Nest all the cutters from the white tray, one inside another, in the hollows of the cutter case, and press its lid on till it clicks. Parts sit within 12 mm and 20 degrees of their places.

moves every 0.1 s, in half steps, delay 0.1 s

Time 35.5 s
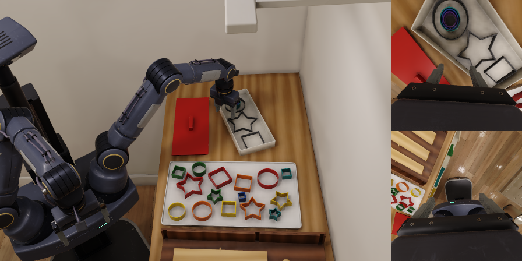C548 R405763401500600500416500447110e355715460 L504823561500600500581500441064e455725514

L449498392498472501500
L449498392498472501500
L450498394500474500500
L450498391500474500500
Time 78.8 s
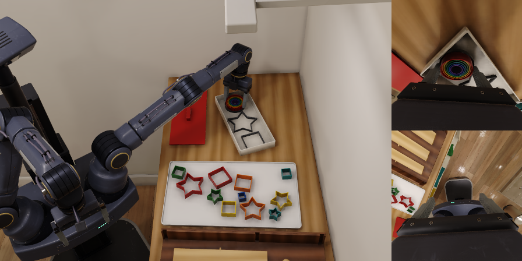C548 R405763401500600500416500447110e355715460 L516833588487597479585500447076e471770543

L497498499
hold
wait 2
L497498499500500500510
L497498499500500500505
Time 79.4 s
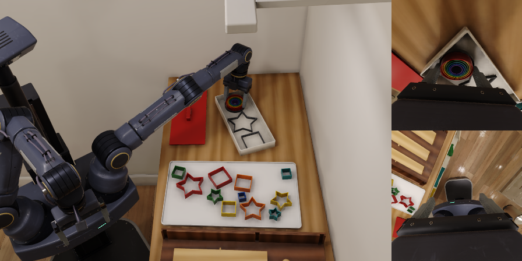C548 R405763401500600500416500447110e355715460 L516833588488597479585500447076e471769542

hold
hold
hold
hold
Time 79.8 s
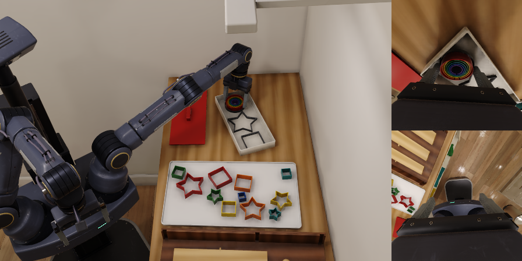C548 R405763401500600500416500447110e355715460 L516833588488597479585500447084e471769542

hold
hold
L499490498
L500470500
L501456502505500497500
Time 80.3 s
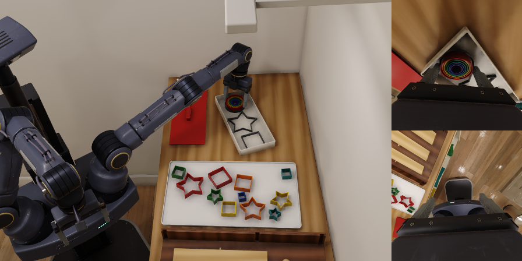C548 R405763401500600500416500447110e355715460 L516831588487597479585500447081e470769543

L501456504515500490500
L502464503524502486500
L501468504529500483500
L500472507526500485500
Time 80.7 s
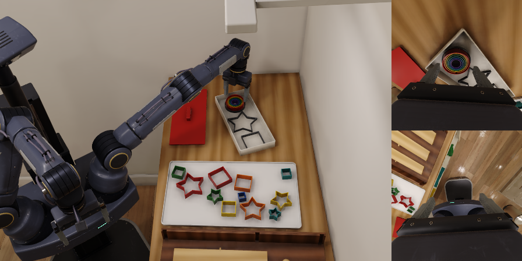C548 R405763401500600500415500447110e355715460 L517823589496600493585500447081e470754533

L498482504516500492500
hold
hold
L498498501
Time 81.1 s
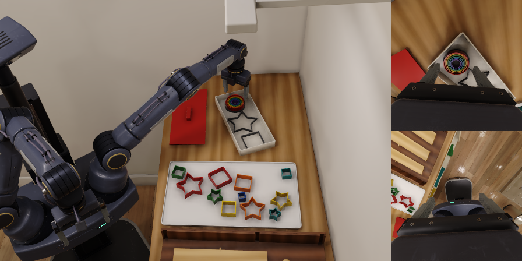C548 R405763401500600500416500446110e355715460 L517821589500600500585500447081e470748529

hold
hold
L500500507500500500460
L505504514500500500460
L505508518500500500460
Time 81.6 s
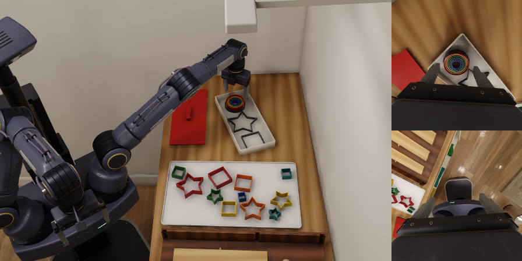C548 R405763401500600500416500447110e355715460 L518822591500600500585500447081e470750530

L506512515
L506516515
L504518517499500498460
L505518514499500498460
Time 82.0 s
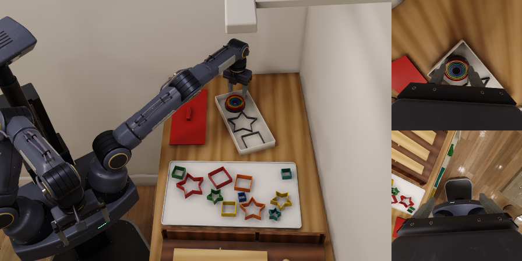C548 R405763401500600500416500447110e355715460 L520825594500600500585500447047e471754533

L502514511500500500471
hold
L498502501
hold
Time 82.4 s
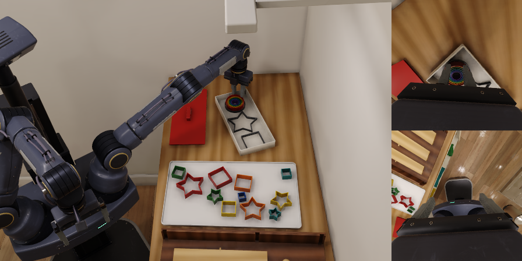C548 R405763401500600500416500447110e355715460 L520827596499600499585500447021e471758536

L497498499
hold
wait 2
L497504499
L497510499
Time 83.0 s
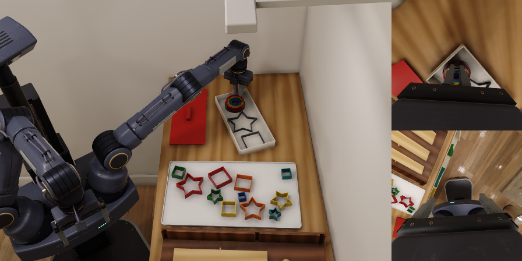C548 R405763401500600500416500447110e355715460 L520827596500600500585500447012e471758536

L497514499
L499510498
L498506497
L496504498
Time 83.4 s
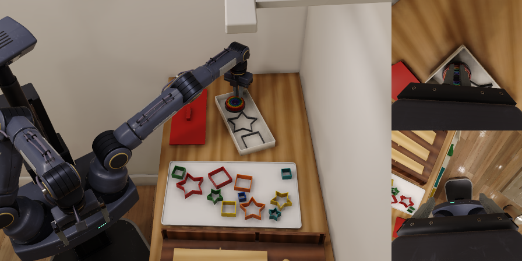C548 R405763401500600500416500447110e355715460 L520830596500600500585500447012e471759536

L496504498
L496504498
L498502497
hold
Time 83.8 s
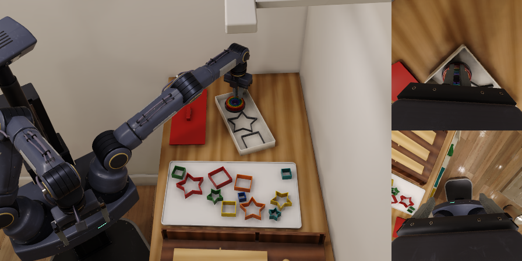C548 R405763401500600500416500447110e355715460 L520831595500600500585500447012e472759535

hold
L497482499
L499464491500500500537
L504456459502504499500
L511466420502510499500
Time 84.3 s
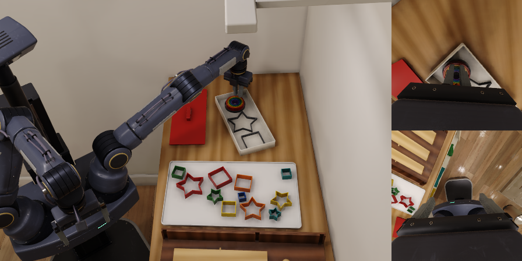C548 R405763402500600500416500447110e355715460 L520826592500600500584500446012e471755532

L515480393500516500500
L516492385500516500500
L517498382500516500500
L517496380500518500500
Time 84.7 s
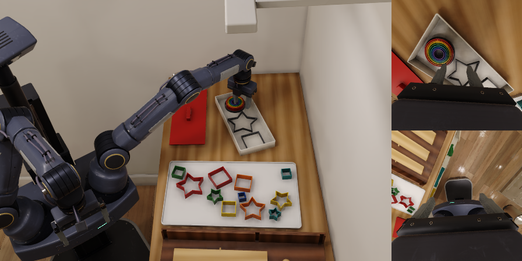C548 R405763401500600500415500447110e355715460 L524824573500600500579500439049e471744521

L518496384498518501500
L519498381498518501500
L516500385500516500500e492476445
L516498381500516500500
